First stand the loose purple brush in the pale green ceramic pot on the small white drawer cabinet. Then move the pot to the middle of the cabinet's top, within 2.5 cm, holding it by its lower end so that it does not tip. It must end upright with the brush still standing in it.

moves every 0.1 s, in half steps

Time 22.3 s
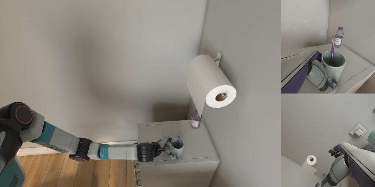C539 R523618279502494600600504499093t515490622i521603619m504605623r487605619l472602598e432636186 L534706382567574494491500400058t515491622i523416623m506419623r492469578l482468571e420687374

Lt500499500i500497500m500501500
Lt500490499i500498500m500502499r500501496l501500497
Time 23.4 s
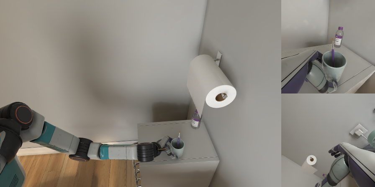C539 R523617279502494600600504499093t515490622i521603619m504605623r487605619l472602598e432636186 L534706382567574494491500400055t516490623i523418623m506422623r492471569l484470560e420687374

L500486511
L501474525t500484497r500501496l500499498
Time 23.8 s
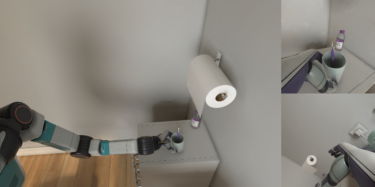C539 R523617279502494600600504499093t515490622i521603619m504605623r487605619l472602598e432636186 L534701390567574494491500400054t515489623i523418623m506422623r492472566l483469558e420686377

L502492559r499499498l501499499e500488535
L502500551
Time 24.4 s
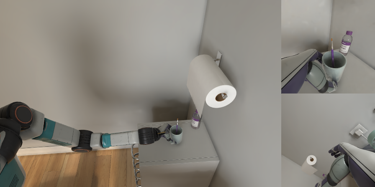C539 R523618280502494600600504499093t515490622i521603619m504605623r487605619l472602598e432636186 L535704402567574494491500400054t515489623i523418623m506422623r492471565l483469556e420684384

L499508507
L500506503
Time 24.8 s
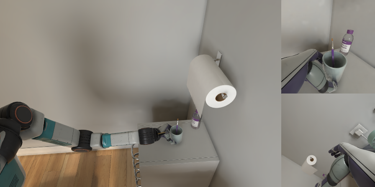C539 R523617279502494600600504499093t515490622i521603619m504605623r487605619l472602598e432636186 L535705403567574494491500400054t515489623i523418623m506422623r492471565l483469556e419684384

hold
hold
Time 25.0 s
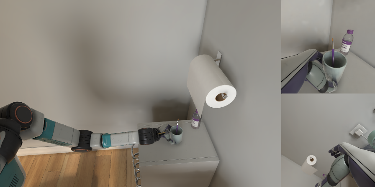C539 R523617279502494600600504499093t515490622i521603619m504605623r487605619l472602598e432636186 L535705403567574494491500400054t515489623i524418623m506422623r492471565l483469556e419684384

hold
hold
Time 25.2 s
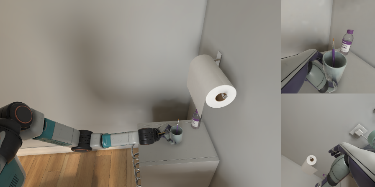C539 R523617279502494600600504499093t515490622i521603619m504605623r487605619l472602598e432636186 L535705402567574494491500400054t515489623i524418623m506422623r492471565l483469556e419684384

hold
hold
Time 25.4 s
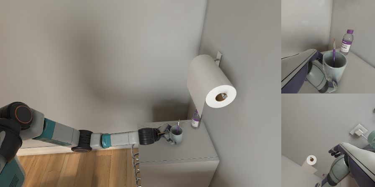C539 R523618279502494600600504499093t515490622i521603619m504605623r487605619l472602598e432636186 L535705402567574494491500400054t515489623i524418623m506422623r492471565l483469556e419684384

hold
Lt500488498i500506500m500508498r500500498
Lt500495500i500502500m500503500r500500499l500500501
Lt500501500i500499500m500499500r500500501l500500501
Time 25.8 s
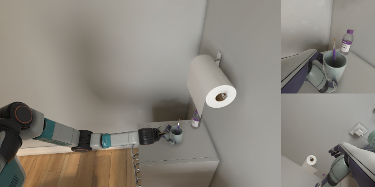C539 R523618279502494600600504499093t515490622i521603619m504605623r487605619l472602598e432636186 L535705402567574494491500400054t515489623i524418623m506422623r492472564l483469556e419684384

Lr500500501l501500500
Lt500501500i500499500m500499500l501500500
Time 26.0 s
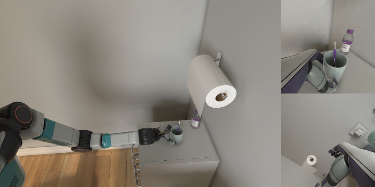C539 R523617279502494600600504499093t515490622i521603619m504605623r487605619l472602598e432636186 L535705402567574494491500400057t515491623i524416623m506421623r492472565l483469557e419684384

Li500499500m500499500r500500499
Lt500503500i500497500m500497500
Lt500506499i500494499m500492499r500500503l500500502
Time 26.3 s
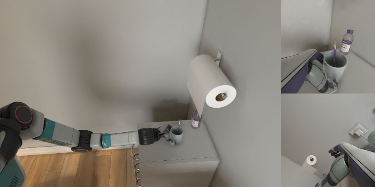C539 R523617279502494600600504499093t515490622i521603619m504605623r487605619l472602598e432636186 L535705402567574494491500400061t515492623i524414623m506419623r492472565l483469556e419684384

Lt500508499i500490499m500488500l500501506
Li500491498m500488500r499498509l499500506
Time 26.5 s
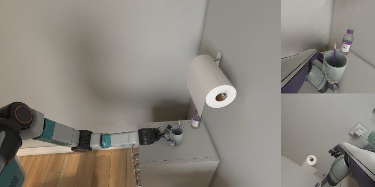C539 R523617279502494600600504499093t515490622i521603619m504605623r487605619l472602598e432636186 L535705402567574494491500400073t516498622i524408622m506411623r492472568l483469560e419684384

Ll499499510
Li500499500m500497500r499499505
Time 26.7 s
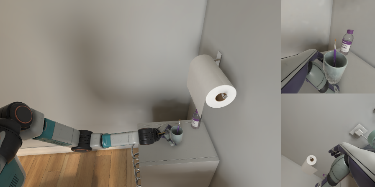C539 R523617279502494600600504499093t515490622i521603619m504605623r487605619l472602598e432636186 L535705402567574494491500400079t515499622i524405622m506406623r491470574l482469565e419684384

Lt500502500i500499500m500497500r500499505l500499507
L484494502t500505500i500496499m500495500r500499503
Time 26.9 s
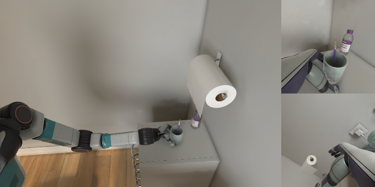C539 R523618279502494600600504499093t515490622i521603619m504605623r487605619l472602598e432636186 L535705402567574494491500400080t515500622i524405622m506405623r491470577l482468568e419684384

L466486504t500508500i500493498m500491500r500499502
L449470504t500509500i500492498m500491500l500499502
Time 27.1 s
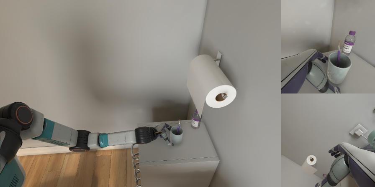C539 R523617279502494600600504499093t515490622i521603619m504605623r487605619l472602598e432636186 L532704403567574494491500400087t515504622i524402621m506401623r491469578l482468569e416685385

L439458503e454508525
L438448505e458504530
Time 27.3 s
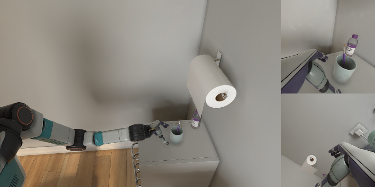C539 R523618279502494600600504499093t515490622i521603619m504605623r487605619l472602598e432636186 L523698404567574494491500400093t515510622i524397619m506396623r491469578l482468570e411687387

L442442506e465500525
L446436504e474496522
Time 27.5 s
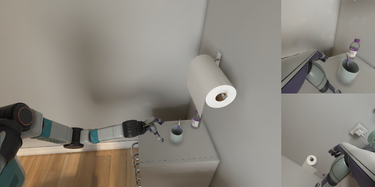C539 R523617280502494600600504499093t515490622i521603619m504605623r487605619l472602598e432636186 L517691404567574494491500400093t515510622i524396619m506395623r491469578l482468570e407687390

L452434504e481494520
L463446504e489494517
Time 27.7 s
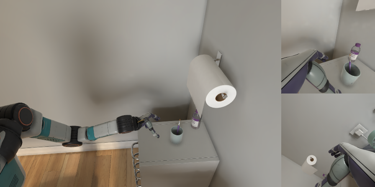C539 R523617279502494600600504499093t515490622i521603619m504605623r487605619l472602598e432636186 L512684405567574494491500400093t515510622i524396619m506395623r491469578l482468570e404686393

L473460502
L484478502
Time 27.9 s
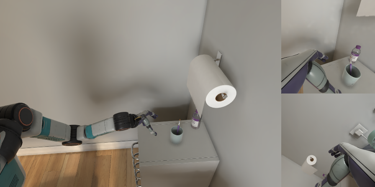C539 R523618280502494600600504499093t515490622i521603619m504605623r487605619l472602598e432636186 L510681405567574494491500400093t515510622i524396619m506395623r491469578l482468570e403686394

L496492502
hold
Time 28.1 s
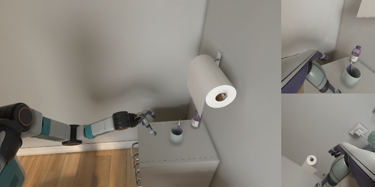C539 R523617279502494600600504499093t515490622i521603619m504605623r487605619l472602598e432636186 L509680405567574494491500400093t515510622i524396619m506395623r491469578l482468570e403686394

hold
hold
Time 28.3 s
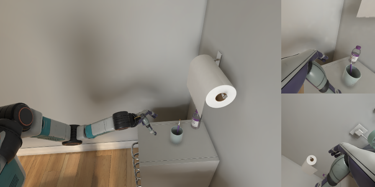C539 R523617279502494600600504499093t515490622i521603619m504605623r487605619l472602598e432636186 L509680405567574494491500400093t515510622i524396619m506395623r491469578l482468570e403686394

hold
hold
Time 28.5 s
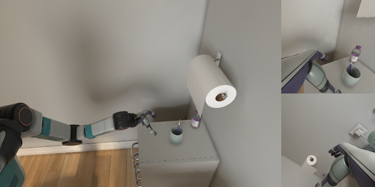C539 R523617279502494600600504499093t515490622i521603619m504605623r487605619l472602598e432636186 L509680405567574494491500400093t515510622i524396619m506395623r491469578l482468570e403686394

hold
hold
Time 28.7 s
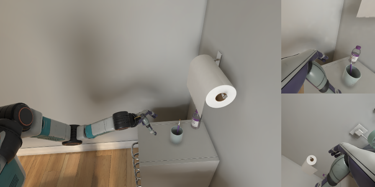C539 R523617279502494600600504499093t515490622i521603619m504605623r487605619l472602598e432636186 L509680405567574494491500400093t515510622i524396619m506395623r491469578l482468570e403686394

hold
hold
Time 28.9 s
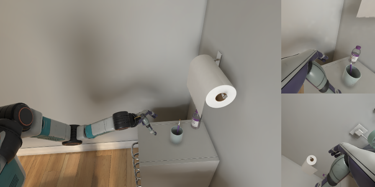C539 R523617279502494600600504499093t515490622i521603619m504605623r487605619l472602598e432636186 L509680405567574494491500400093t515510622i524396619m506395623r491469578l482468570e403686394

done
